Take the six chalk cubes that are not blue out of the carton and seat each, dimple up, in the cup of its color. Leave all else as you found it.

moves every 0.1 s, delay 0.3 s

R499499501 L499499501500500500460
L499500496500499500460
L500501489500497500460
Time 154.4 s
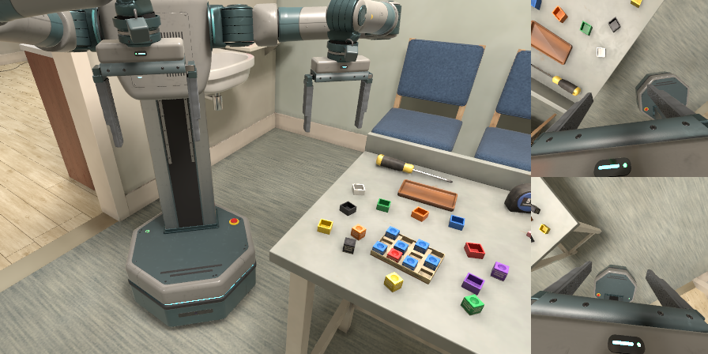C532 R451565395500600500401500483128e368510411 L544586455500600500401500483128e587530528

L501504477500495500460
L502507464500493500460
L503509453500491500474
L504512444500488499500
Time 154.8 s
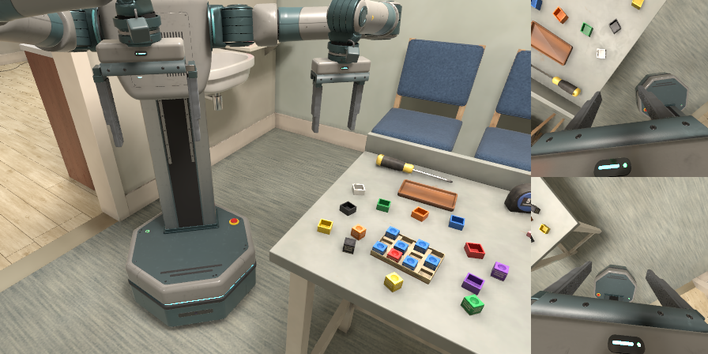C532 R451565395500600500401500483128e368510411 L544586453500600500402500481072e587530527

L504513439499487499500
L504515437499487499500e486500447
L504516437499487499500e483500446
L505517437499486499500e481500447
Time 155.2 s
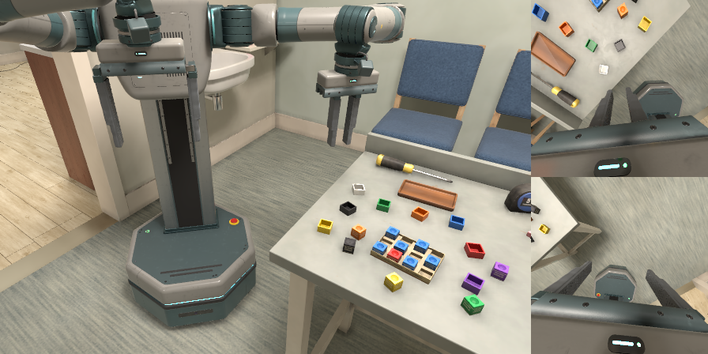C532 R451565395500600500401500483128e368510411 L546590438500600501404500470031e585530515

L505518437499486499500
L505520438498486499500
L504522441498487499500
L504525445498488499500
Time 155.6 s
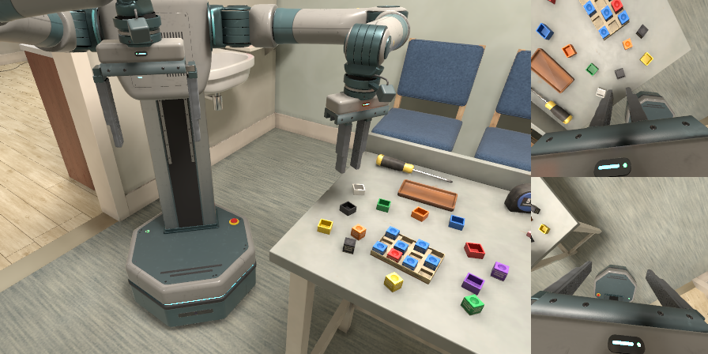C532 R451565395500600500401500483128e368510411 L548595417500600501410500456031e580530497

L503525456499489499500
L502524468499491499500
L501519481
L500512491
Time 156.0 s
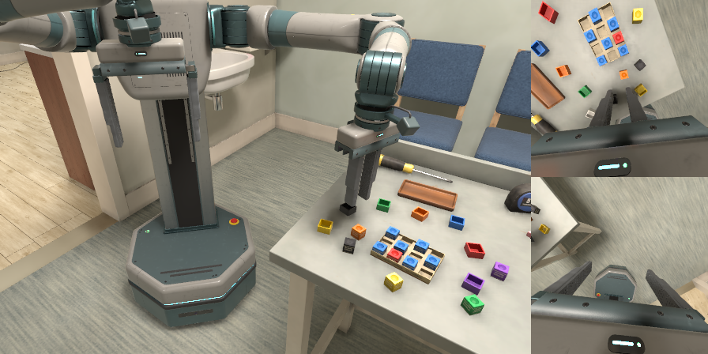C532 R451565395500600500401500483128e368510411 L549603397500600501418500443031e572533481

L500506497
L499501500499499500500
hold
hold
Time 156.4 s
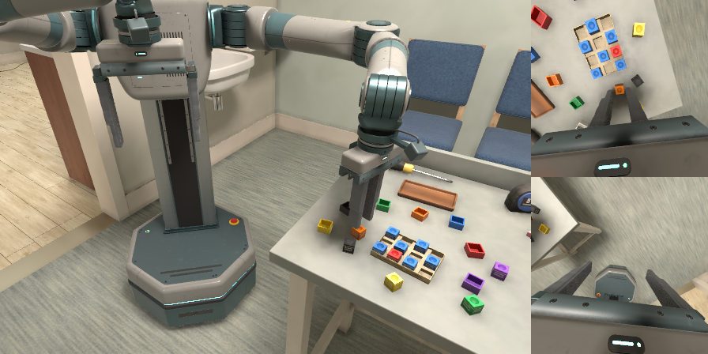C532 R451565395500600500401500483128e368510411 L550610390500600501421501438031e568536474

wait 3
L498497502
hold
hold
L499498501
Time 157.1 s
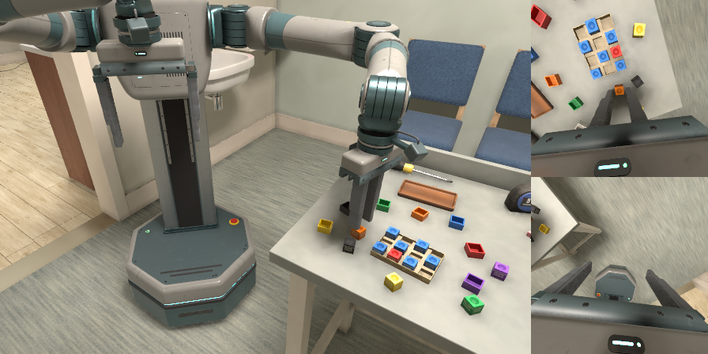C532 R451565395500600500401500483128e368510411 L550610390500600500422500438031e568537474

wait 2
L499505500
L499511500e497503496
L499515500
L500513501
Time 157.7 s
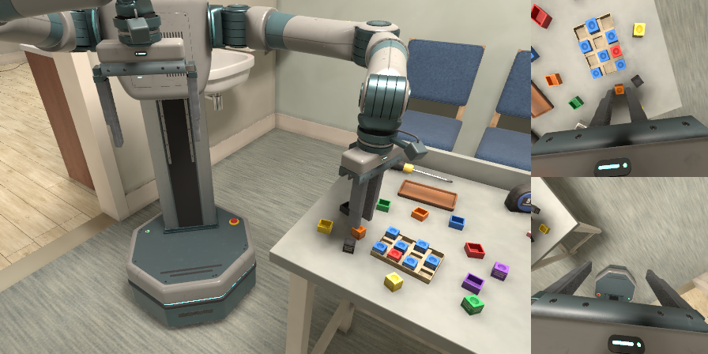C532 R451565395500600500401500483128e368510411 L550610391500600500422500438031e568537474

hold
L499503501
hold
L499499501500501500486
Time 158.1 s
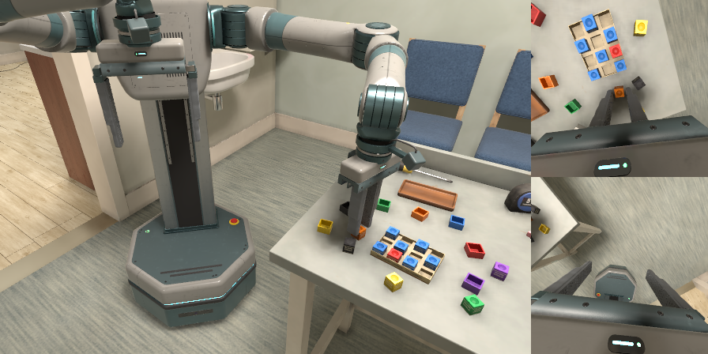C532 R451565395500600500401500483128e368510411 L550615390500600500422500438031e567538473

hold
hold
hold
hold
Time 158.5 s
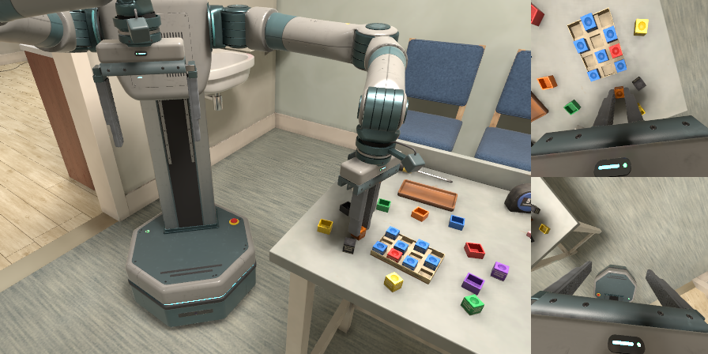C532 R451565395500600500401500483128e368510411 L550615390500600500422500438022e567538473

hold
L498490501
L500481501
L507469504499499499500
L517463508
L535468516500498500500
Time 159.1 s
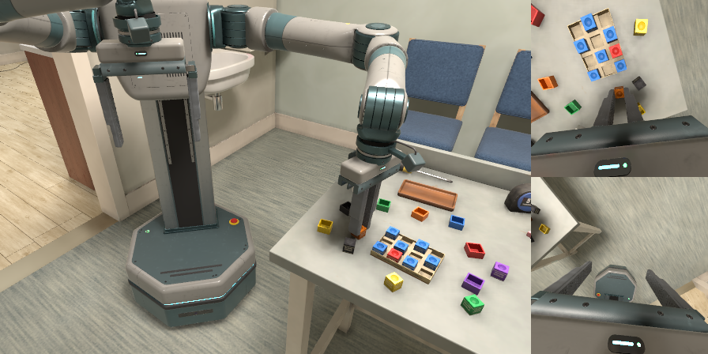C532 R451565395500600500401500483128e368510411 L550614390500600500421500438021e568538473

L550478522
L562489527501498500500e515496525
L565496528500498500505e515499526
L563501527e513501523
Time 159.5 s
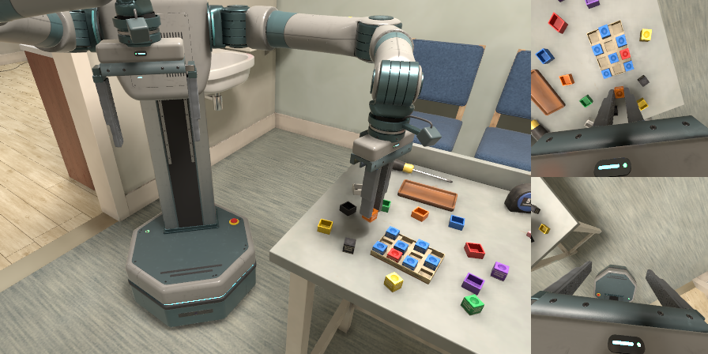C532 R451565395500600500401500483128e368510411 L557604393500600500422500437022e570534477

L557504525500498499500e509502518
L545509520
L532513515
L518512509
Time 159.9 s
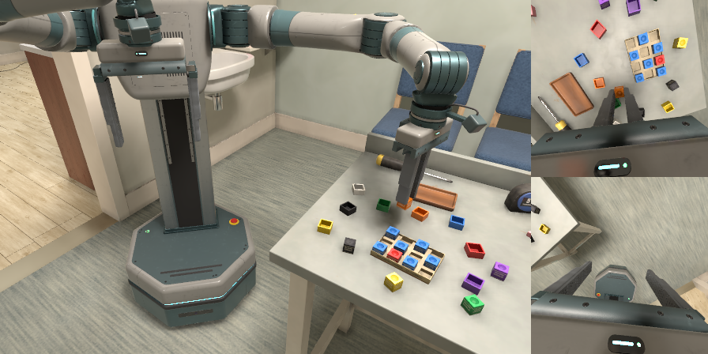C532 R451565395500600500401500483128e368510411 L578603402499600500423499436021e575533486

L508509504
L502504502
hold
hold
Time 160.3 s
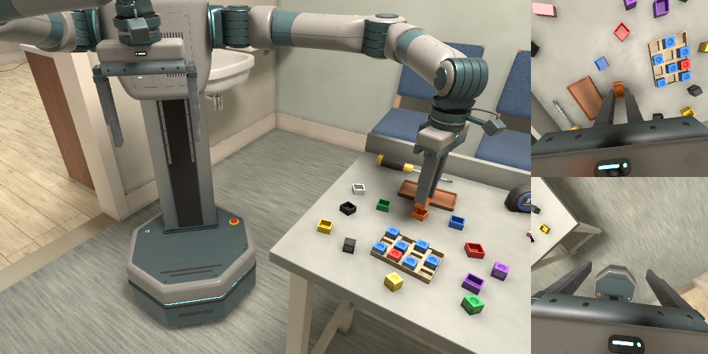C532 R451565395500600500401500483128e368510411 L589607406500600500424500435021e578535491

hold
L499502501499500499500
L499505500498500497500
L499508500
L499508500
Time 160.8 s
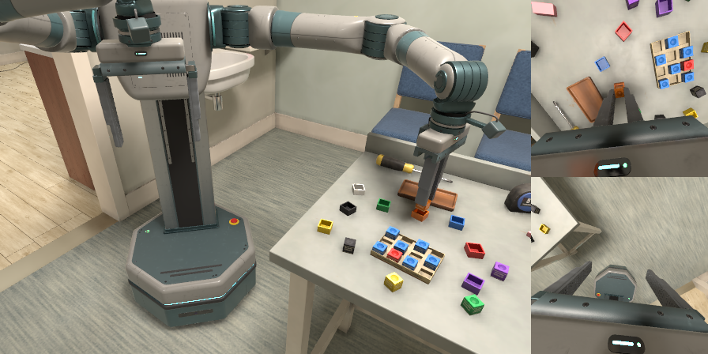C532 R451565395500600500401500483128e368510411 L590608406500600500424500435021e578535491

L499509501
L499509501
L498509501
L499507501
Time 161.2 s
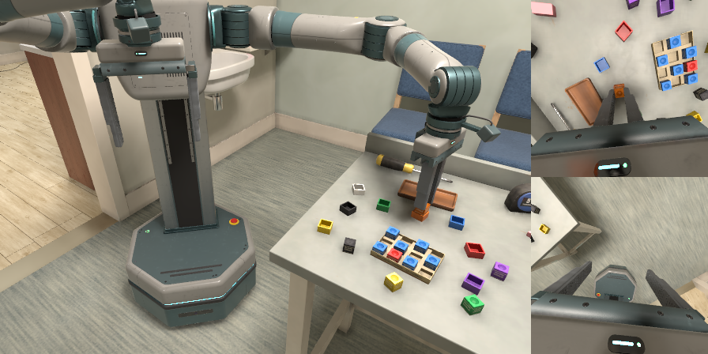C532 R451565395500600500401500483128e368510411 L590611406503600499424501435021e578536492

hold
L499501501
hold
hold
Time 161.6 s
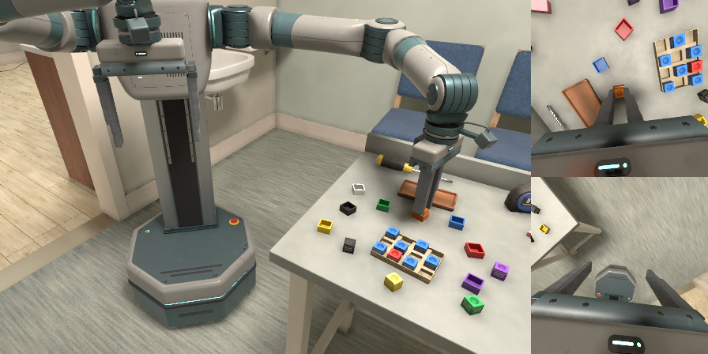C532 R451565395500600500401500483128e368510411 L590614406503600499424501435021e578538492

L499501501500500500510
L499501501500500500509
hold
hold
L498493501
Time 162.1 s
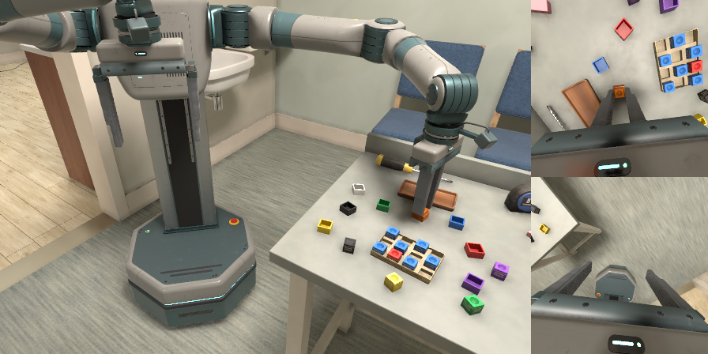C532 R451565395500600500401500483128e368510411 L590614406503600499424501435032e578538492

L499486501499500499500
L496478496498501499500
L491472488496503498500
L482471475495504497500
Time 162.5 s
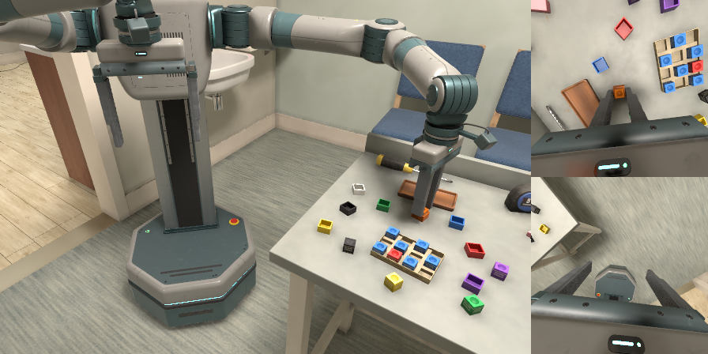C532 R451565395500600500401500483128e368510411 L589614406503600499424501435030e578538492

L474477461494505496500
L469486452493506495500e483495467
L466493447492507495500e480497462
L466496446492507495500e478499462
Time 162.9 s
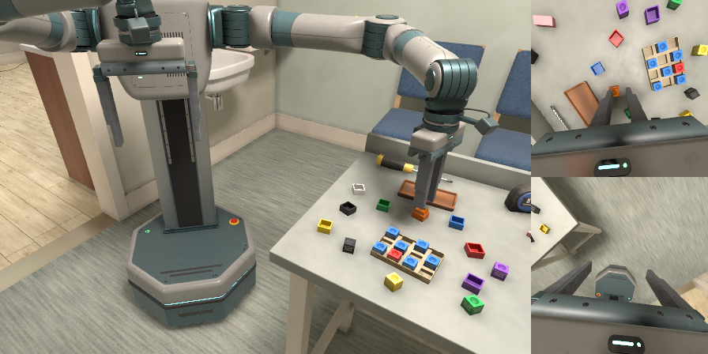C532 R451565395500600500401500483128e368510411 L586606401505600494422500437030e578535491

L465498446492507495500e476502462
L465498446492506495500e473502459
L465499446492506495500
L466500447492506495500
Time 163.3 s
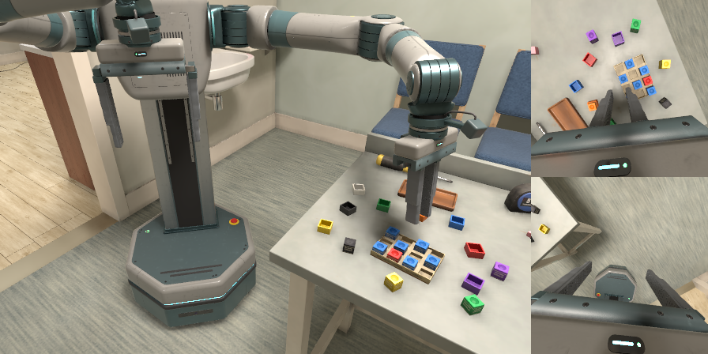C532 R451566395500600500401500483128e368510411 L576604384510598486418500443030e572534481

L467504450492506495500
L473508459493506496500
L480513470494505497500
L488514483496503498500
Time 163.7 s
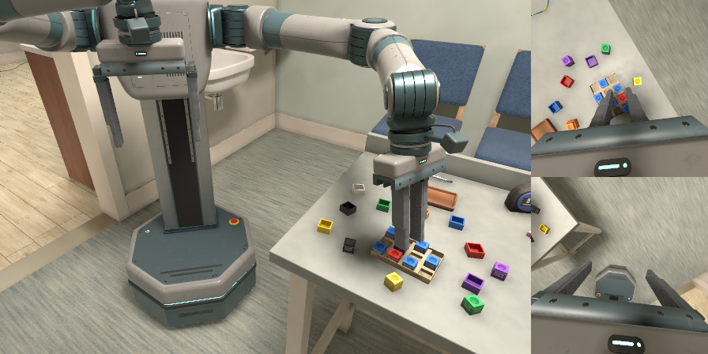C532 R451565395500600500401500483128e368510411 L565604366513596477414500449030e564534468

L493510492
L497506498498501499500
L498502500
hold
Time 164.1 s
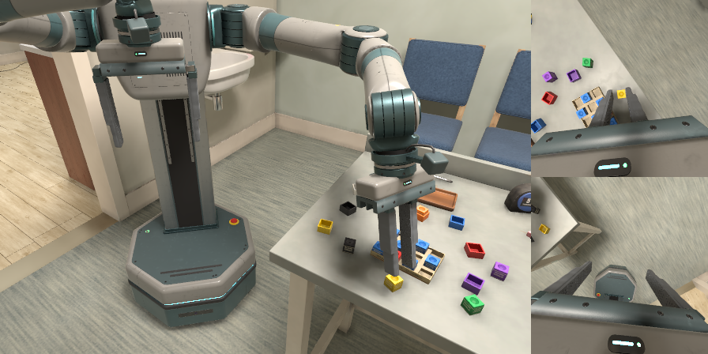C532 R451565395500600500401500483128e368510411 L559608356515594471411500454030e557538461

hold
hold
L499503501
L499508501
L499511501
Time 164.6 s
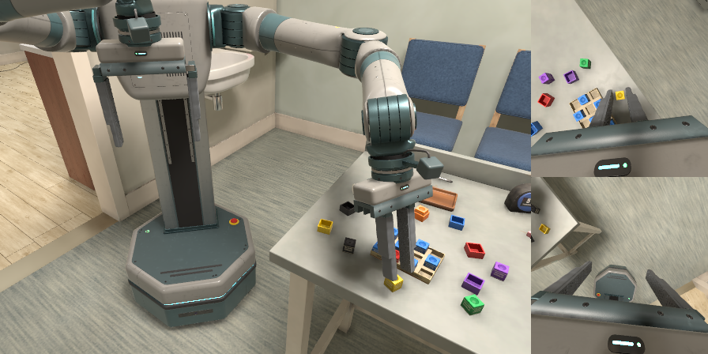C532 R451565395500600500401500483128e368510411 L558610355515594469411500454030e557539461

L499511501
hold
hold
hold
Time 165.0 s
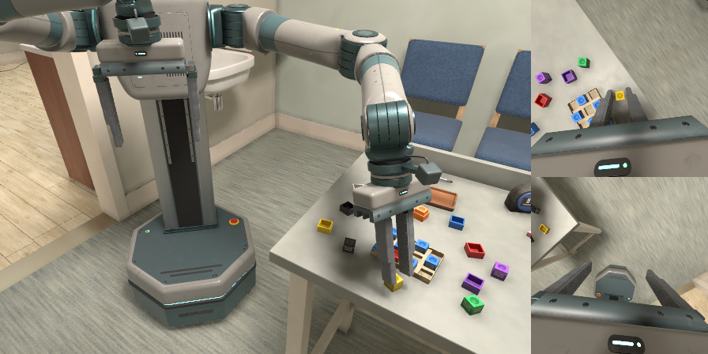C532 R451565395500600500401500483128e368510411 L559613355515594469411500454030e557540461

L498499501500500500486
hold
L499499501
hold
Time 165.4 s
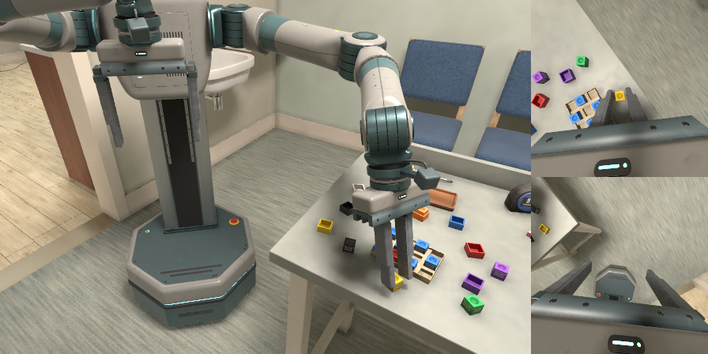C532 R451565395500600500401500483128e368510411 L559614355515594469411500454028e557541461

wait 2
L499491501
L498482502500499500500e498490497
L496469507500495500500
L491463514500490500500
L483467528500484500500
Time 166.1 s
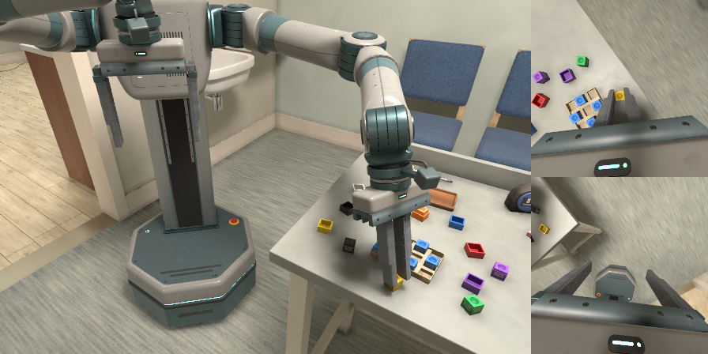C532 R451565395500600500401500483128e368510411 L559613355515594469411500454021e557541461

L475476541500480500500
L470487550501477500500
L468494555501476500500e511492513
L466498556501475500500
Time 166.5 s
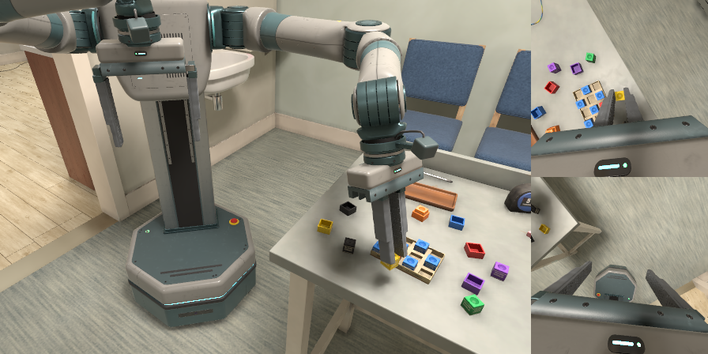C532 R451565395500600500401500483128e368510411 L555603360519594471417500444021e559535463

L466500556501475500500
L468503554501476501500
L471507549501478501500
L477512538501482501500
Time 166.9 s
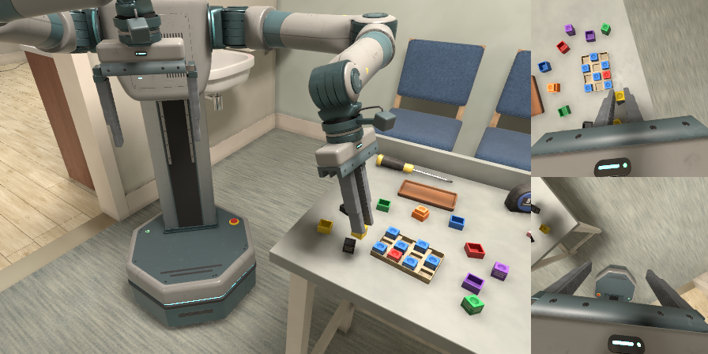C532 R451565395500600500401500483128e368510411 L545601378527594477435500424021e564532469

L483515527501486500500
L490513515501491500500
L494509508e497501496
Le498501497
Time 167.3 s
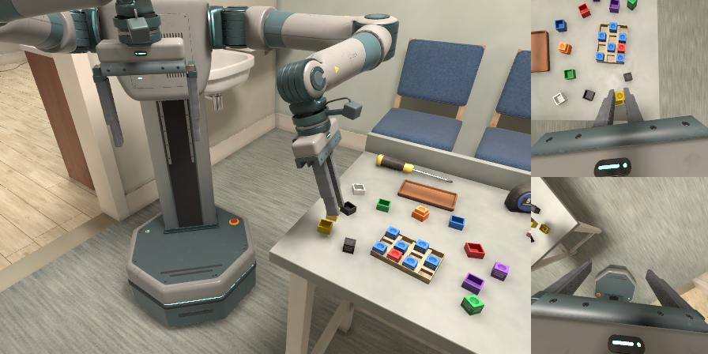C532 R451565395500600500401500483128e368510411 L536604393531594484455499411021e566533471

L498501502
hold
hold
hold
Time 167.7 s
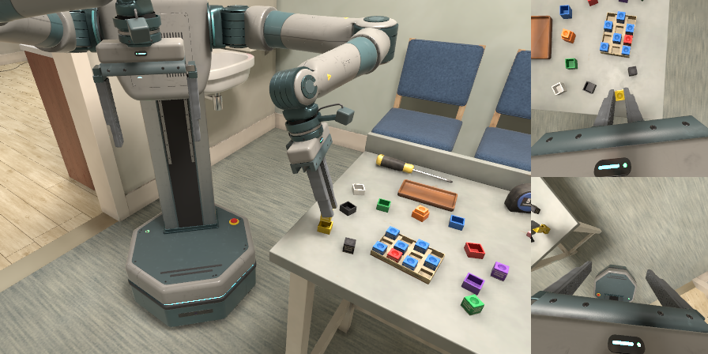C532 R451565395500600500401500483128e368510411 L535607395532594486461500408021e566534471

L499502500
L499506500
L499508500
L499509501
L499509501
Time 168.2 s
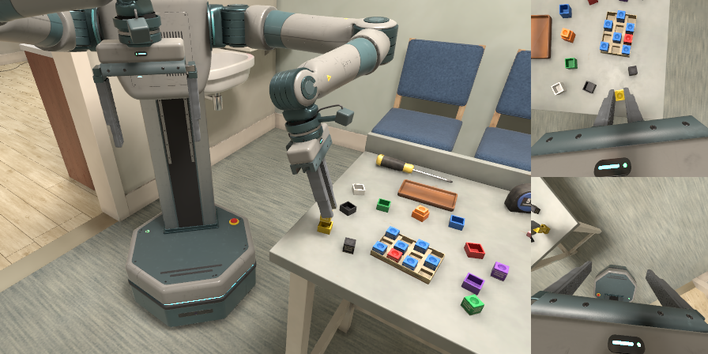C532 R451565395500600500401500483128e368510411 L535607395531594487461500408021e566534471

L499510501
L499508501
L499507501
hold
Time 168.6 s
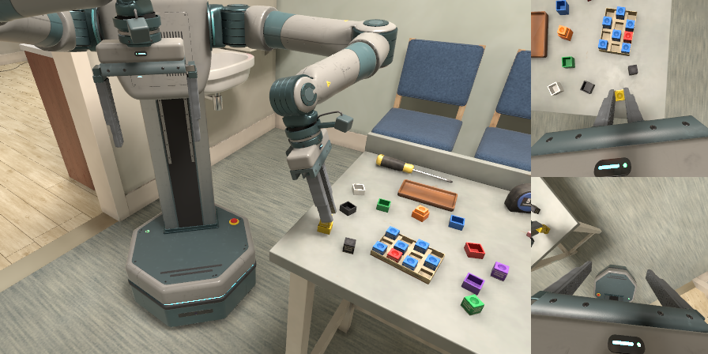C532 R451565395500600500401500483128e368510411 L535610395531594487461500408021e565536471

hold
hold
hold
L499499501500500500510
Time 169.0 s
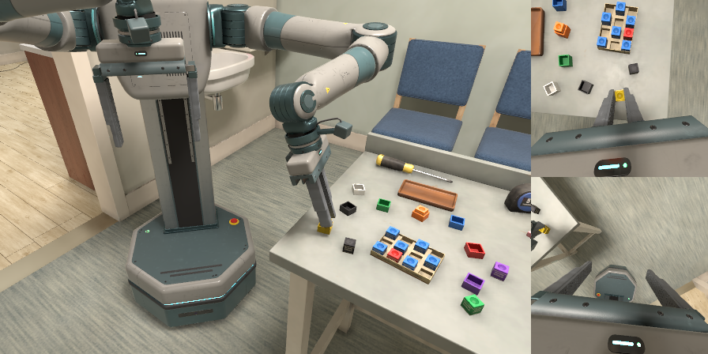C532 R451565395500600500401500483128e368510411 L535613395532594487461500408021e565538470

L499499501500500500509
hold
hold
L499495501
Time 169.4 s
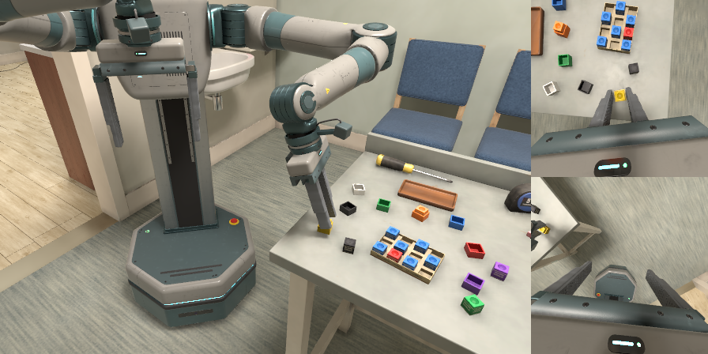C532 R451565395500600500401500483128e368510411 L535614395531594486461500408031e565538470

L499488500
L503481495500499500500
Re501502500 L509476485500498500500e494488492
L516479474e490490487
L521487464500498500500e486493483
L522497464500498500500
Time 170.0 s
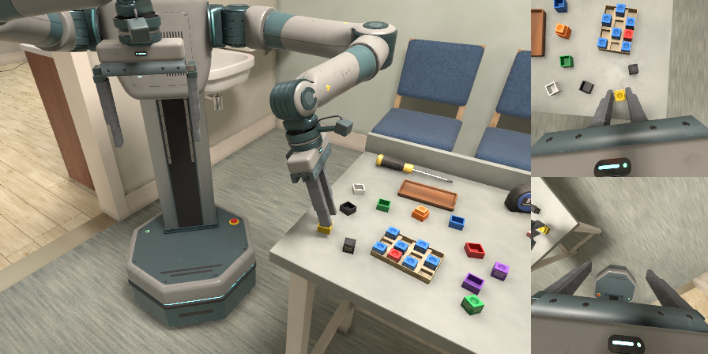C532 R451565395500600500401500483128e368510411 L535611395531594487461500408030e565537470

L518506470
L512509481499498499500
L506508491499499499500
L502505497
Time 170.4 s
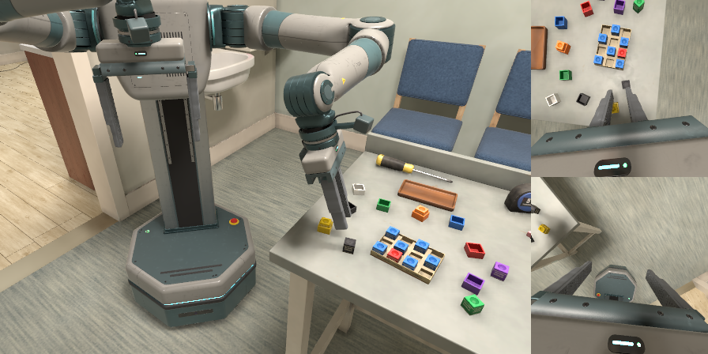C532 R451566395500600500401500483128e368510411 L541606385531594488463500407030e562534466

hold
L499500501
hold
hold
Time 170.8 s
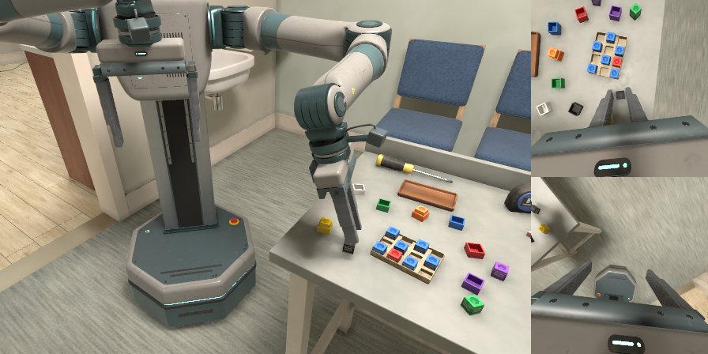C532 R451565395500600500401500483128e368510411 L544609380532594488464500407030e560536464

L499504501
L499508501
L499512501
L499511501
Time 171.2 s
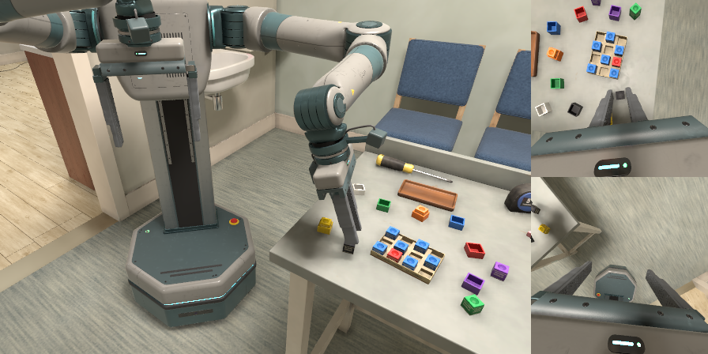C532 R451565395500600500401500483128e368510411 L544610379532594488464500407030e560536464

L499508501
hold
hold
L499498501500500500487
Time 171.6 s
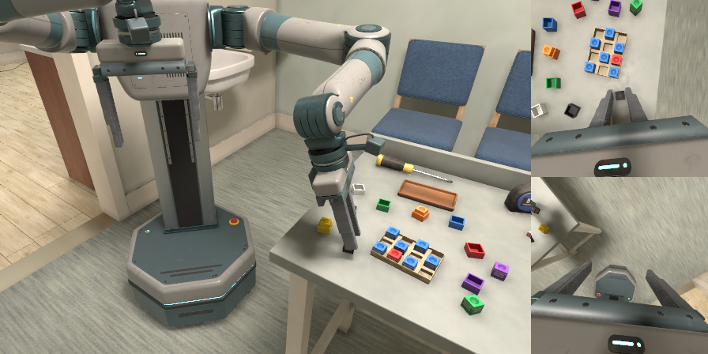C532 R451565395500600500401500483128e368510411 L544614380532594488464500407030e560538464

hold
hold
hold
L499499501500500500495
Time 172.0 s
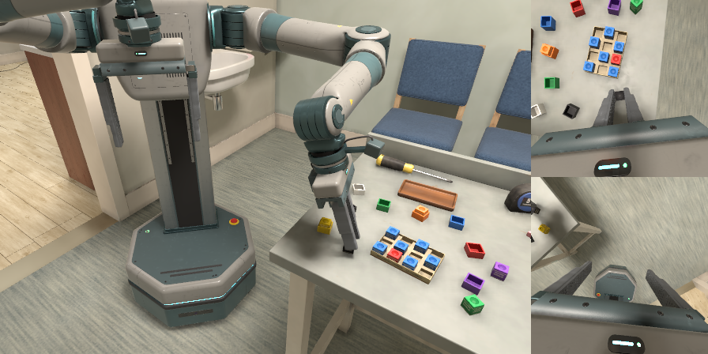C532 R451565395500600500401500483128e368510411 L544614380532594488464500407022e560538464

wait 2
L498491501
L499483501500501500500
L499473504500504500500
L500468509500507500500
L502471520500513500500e517484521
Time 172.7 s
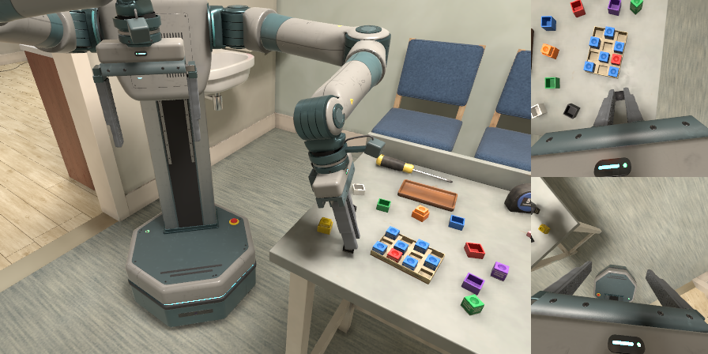C532 R451565395500600500401500483128e368510411 L544614380532594488464500407021e560538464

L505477530500517500500
L507486539500520500500
L507492544500521500500
L507497545501521500500
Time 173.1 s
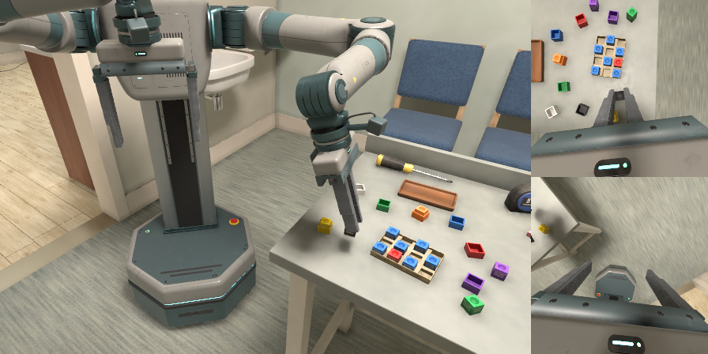C532 R451565395500600500401500483128e368510411 L545604383531594485455500411021e563534467

L507500544501521500500
L506503542501520500500
L505507539501519500500
L504509531500516500500
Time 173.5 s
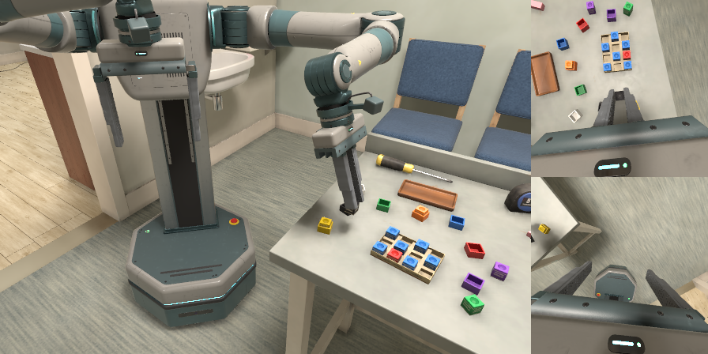C532 R451565395500600500401500483128e368510411 L548602397526594477435500424021e573532482

L502511521500512500500
L501509512500507500500
L500507505e501499504
Le500499499
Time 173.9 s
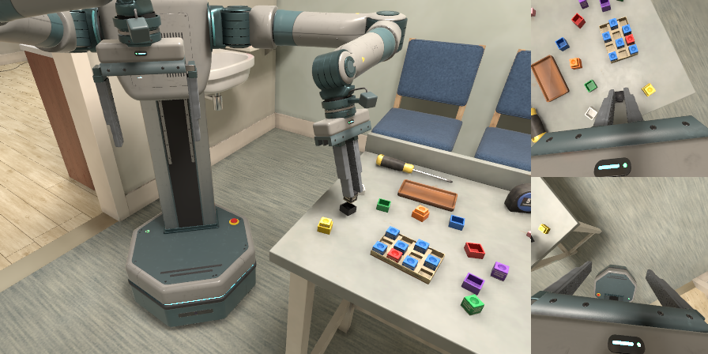C532 R451565395500600500401500483128e368510411 L550604409521594473421500439021e580534497

hold
hold
hold
hold
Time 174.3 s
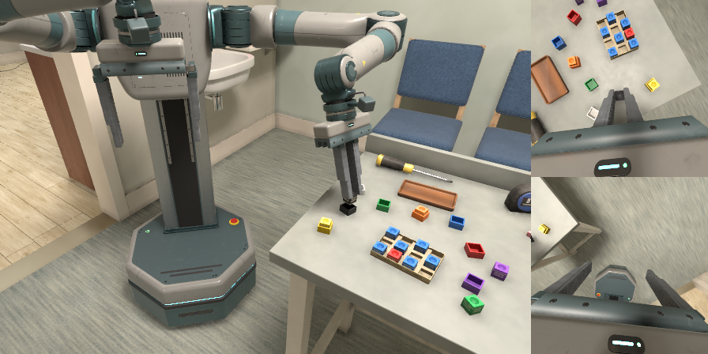C532 R451565395500600500401500483128e368510411 L550607410520594472418500442021e582534501

L498503501
L498507502
L498509502
L499509501
L500509501
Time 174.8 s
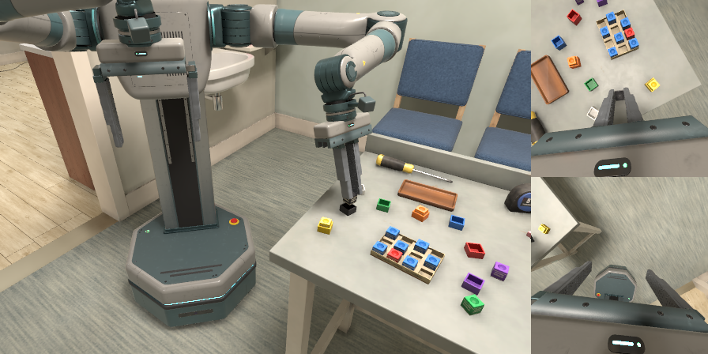C532 R451565395500600500401500483128e368510410 L550607411520594472418500442021e582535501

L499509501
L499509501
L499507500
hold
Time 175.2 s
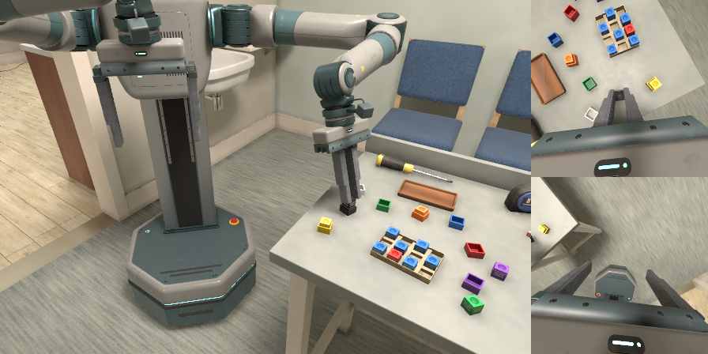C532 R451565395500600500401500483128e368510411 L550611411520594472418500442021e581536501

hold
L499499501
hold
hold
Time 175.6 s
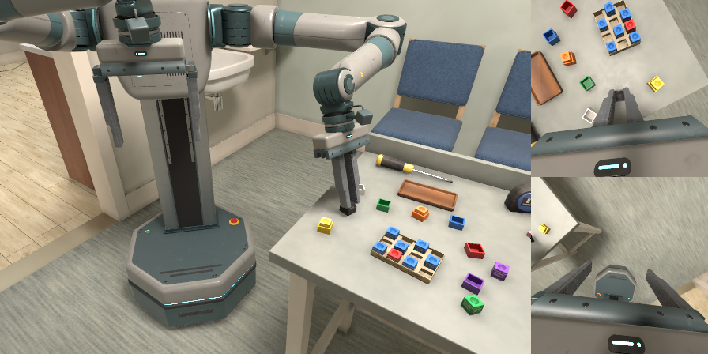C532 R451565395500600500401500483128e368510411 L550614411520594472418500442021e581537501

L499499501500500500510
L499499501500500500509
hold
hold
L499494501
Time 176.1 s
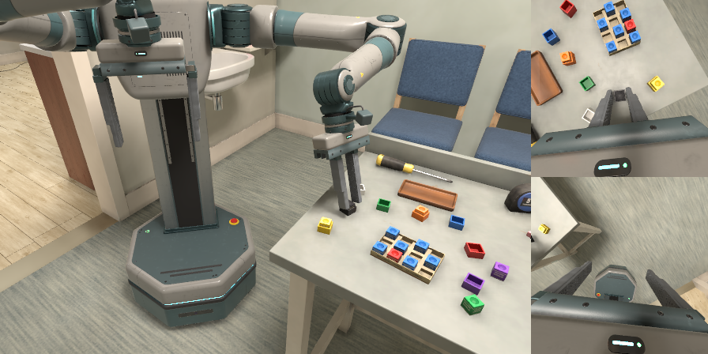C532 R451565395500600500401500483128e368510411 L550614411520594472418500442031e581537501

L499488501500501500500
L500480495498504499500
L503475487495508498500
L507476474492512497500
L511482463489515496500e500497499
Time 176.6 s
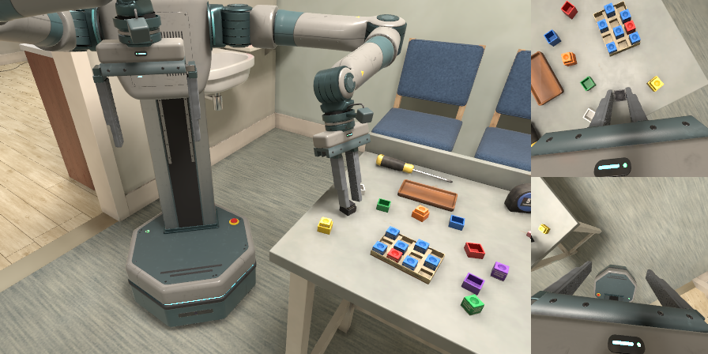C532 R451565395500600500401500483128e368510410 L550612411520594472418500443030e581537501

L514488454488517496509e499500496
L515494450487518496500e498502494
L516496448487518496500
L516498448487518495500
